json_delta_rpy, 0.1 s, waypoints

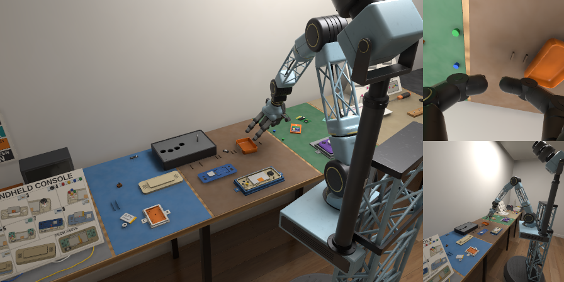R 657 -252 108, 29 -12 -95, 12 99 -9, 15, tips 0 -20 158, 30 124 157, 0 18 160, -30 124 157. Base. Camera -438 1036 1115, 65 -53 -55, -65 -76 -3

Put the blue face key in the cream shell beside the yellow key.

{"arm": {"position": {"x": 39.3, "y": -72.3, "z": -8.4}, "rotation": {"roll": 4.5, "pitch": 7.6, "yaw": -12.7}, "grip": 0.09, "thumb": {"thumb_x": 0.0, "thumb_y": -0.1, "thumb_z": -0.1}, "index": {"index_x": 0.0, "index_y": 0.1, "index_z": -0.2}, "middle": {"middle_x": 0.0, "middle_y": 0.0, "middle_z": -0.7}, "ring": {"ring_x": 0.0, "ring_y": 0.1, "ring_z": -0.2}}}
